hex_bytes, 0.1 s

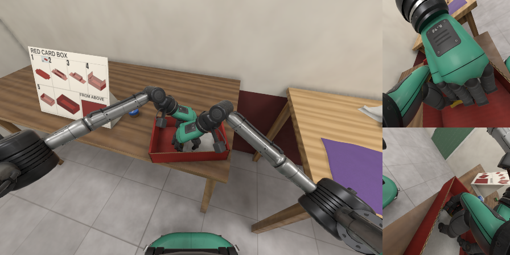R -16 470 310, 1 99 13, -100 1 -5, 35, tips 15 22 124, 21 72 125, 4 71 125, -12 72 122, -28 74 109. L -15 468 391, -1 100 5, -99 0 -13, 34, tips 15 -22 124, 21 -71 125, 4 -72 125, -12 -72 121, -27 -74 109. Base. Head 0 42. Camera 1306, 0 75 66, 100 0 0

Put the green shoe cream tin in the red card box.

7FE8157F6800800800A308008008008008008008008008008008008008008008007FF8177FA800800800A39800800800800800800800800800800800800800800800800800800800800
